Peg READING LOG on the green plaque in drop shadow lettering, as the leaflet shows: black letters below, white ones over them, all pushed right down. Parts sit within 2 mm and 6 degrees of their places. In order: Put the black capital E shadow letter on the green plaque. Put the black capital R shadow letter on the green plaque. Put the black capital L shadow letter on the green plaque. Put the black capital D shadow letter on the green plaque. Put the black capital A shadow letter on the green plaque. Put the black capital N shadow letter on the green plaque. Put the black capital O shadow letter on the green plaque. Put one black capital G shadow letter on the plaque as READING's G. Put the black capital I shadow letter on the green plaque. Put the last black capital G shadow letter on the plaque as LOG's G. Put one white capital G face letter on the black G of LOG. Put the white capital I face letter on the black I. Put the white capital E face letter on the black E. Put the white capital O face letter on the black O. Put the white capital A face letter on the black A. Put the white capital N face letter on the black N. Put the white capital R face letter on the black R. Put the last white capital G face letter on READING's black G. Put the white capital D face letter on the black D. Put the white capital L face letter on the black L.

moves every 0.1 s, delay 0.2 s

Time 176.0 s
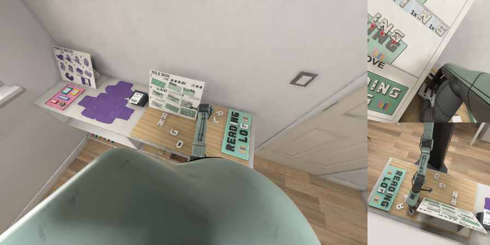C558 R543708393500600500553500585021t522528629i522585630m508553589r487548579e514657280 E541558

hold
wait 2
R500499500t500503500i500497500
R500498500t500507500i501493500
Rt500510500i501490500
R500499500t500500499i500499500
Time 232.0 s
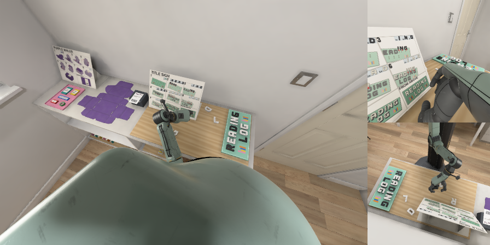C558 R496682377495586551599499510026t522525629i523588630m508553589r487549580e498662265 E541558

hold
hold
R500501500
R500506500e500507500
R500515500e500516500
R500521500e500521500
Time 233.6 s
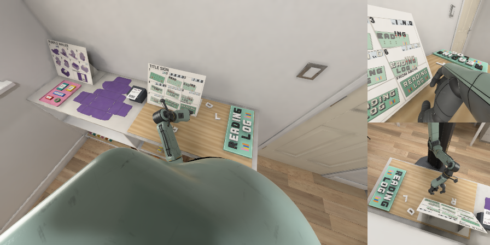C558 R496682377495586550599500511026t522525629i523588630m508553589r487549580e497662265 E541558

R482500508499506500500
R469500513499509500500
R460501517500512500500
R458501518500513500500
R459501518499512500500
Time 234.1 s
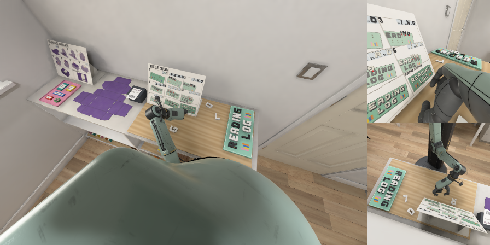C558 R483682383502586551600500497026t522525629i523588630m508553589r487549580e489657277 E541558

R463502516499511500500
R469506513499509501500
R474510511499508501500
R476511511500507501500
R483517507500505501500
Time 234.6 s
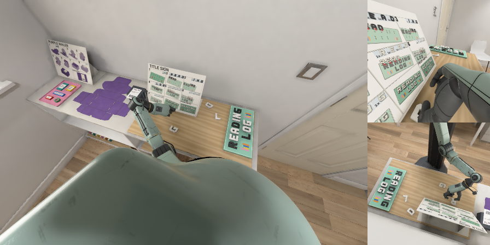C558 R465685391513587548597499476026t522525629i523588630m508553589r487549580e473644294 E541558

R491526503
R498523500
R500512500
R501505499
hold
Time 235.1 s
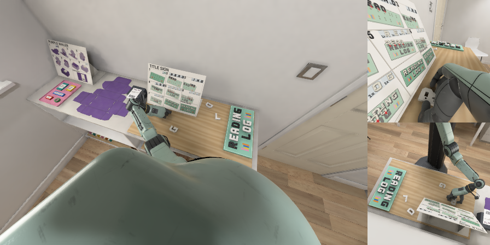C558 R460695393514587548596500472026t522525629i523588630m508552589r487549580e468638299 E541558

R500501500
hold
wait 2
R500499500t500503500i500497500
R499498500t500507499i500494500
Rt500510499i501491500
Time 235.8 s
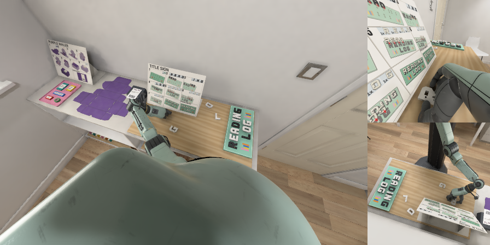C558 R460695393514587548596500472026t522525629i523588630m508552589r487549580e468638299 E541558

R500498500t500503500i501495500
R500496500t500498500i500499500
R501492500t500501499i500496498m500500498r500500498
R503481499t501506497i501493497m500500496r500500496
R506474497500498500500t500506498
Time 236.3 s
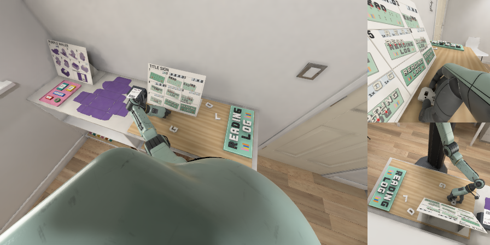C558 R460692393514587548596500472019t522528629i523582630m508553588r487549579e468638299 E541558

R513478492500495500500t500505498i501495498m500500496r500500496
R521487488500493499500t500505498i501494498m500500496r500500497
R524491486500491499500t500506497i501493497m500500496r500500497
R527493485500490500500t500507497m500500496r500501497
R532496482500489500500t500509497i501490497m500500496r500501497
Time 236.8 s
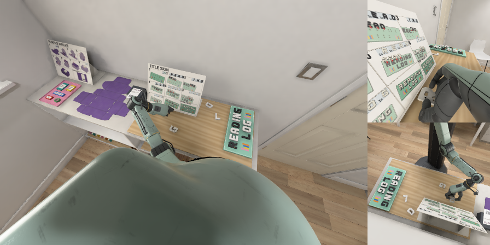C558 R468683388509587548598500482019t523529629i523582630m508553582r487549573e476648290 E541558

R536499479501487499500r500501497
R540500477501486499500m500500497r500501497
R544500475500485500500
R546500474500484500500i502490496m500501498r500501498
R547500474501483499500
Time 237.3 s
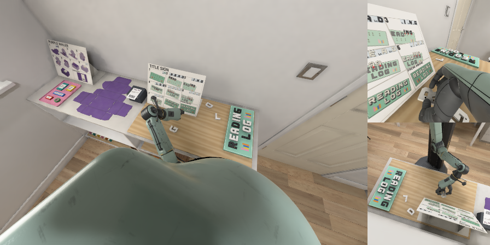C558 R490682375494587549599501511019t522529629i523582631m508553577r487551569e494661268 E541558

R546500474501483499500
R545500474500484500500
R542500476500485500500
R537500479501487499500
R533500481501488499500
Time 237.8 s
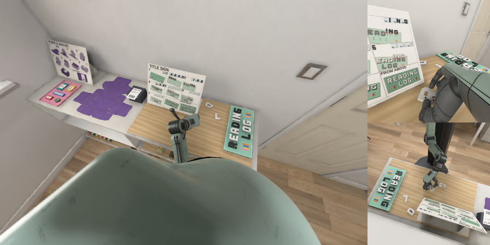C558 R512682362480587545592501539019t522529629i523582631m508554576r487551568e506665242 E541558

R532500482500489500500
R531500483500489500500
R530501483500489499500
R530501483500490499500
R530500483500490500500
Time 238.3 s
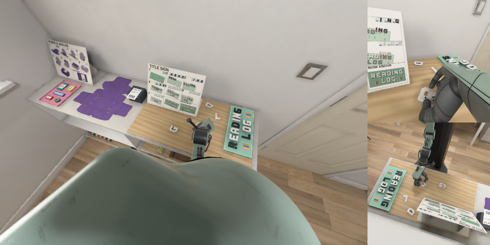C558 R530682351469587539579501561019t522529629i523582631m508554576r487551568e504665230 E541558

R530500483500490500500
R530500483500490499500
R531500483500489499500
R532500482500489500500
R534500481499489500500
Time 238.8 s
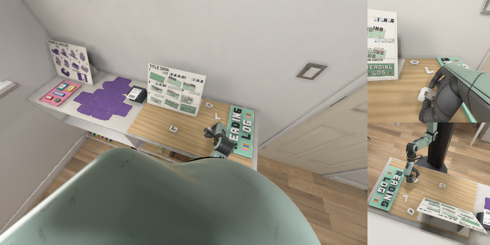C558 R545682342463587533567500575019t522529629i523582631m508554576r487551568e501665234 E541558

R536500479499488499500
R539500477499486499500
R542501475499485500500
R542503476499485500500
R536506479499487500500
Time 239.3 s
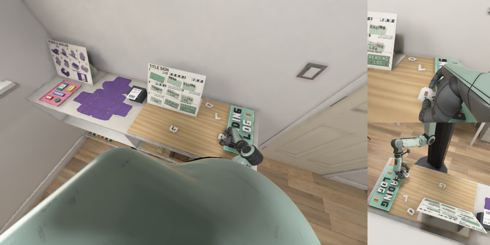C558 R566682329456587523546500589019t522529629i523582631m508554576r487551568e513665245 E541558

R526509485499491500500
R512511493499495500500
R503510499
Rt500508497i501491496r500501500
Rt500505498i500493497m500501499r500501499
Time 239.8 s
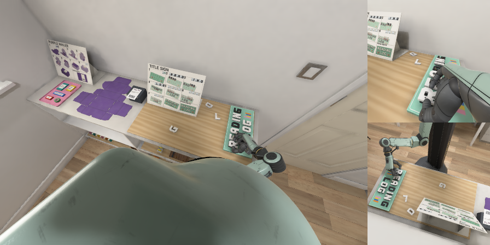C558 R577686322453587516532500595019t522529629i523582631m508554576r487551568e523663249 E541558

Rt500504499i500495498
Ri501495498m500500501r499500500
Rm500499501r500499501
hold
hold
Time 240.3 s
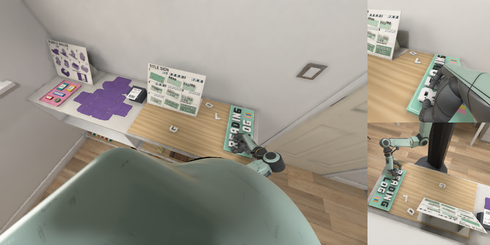C558 R577687322453587516533500595020t522529629i523582631m508554577r486551568e523663249 E541558

R500501500500500501500
R500501500500501502500
R500502501
R500503501
R500504501
R500503500
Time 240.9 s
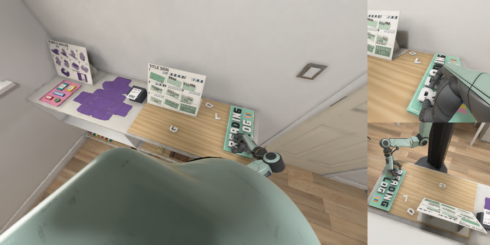C558 R577687323452586516533501594019t522529629i523582631m508554577r487551568e523663249 E541558

hold
hold
R500500500
hold
R500501500501500500500
R500502500501500501500
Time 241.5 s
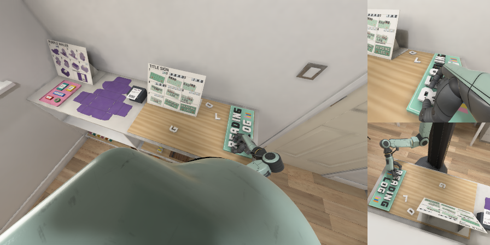C558 R577688323452586516533501594019t522529629i523582631m508554577r487551568e523663249 E541558

R500503500501500502500
R500502500
hold
Rt500504498
hold
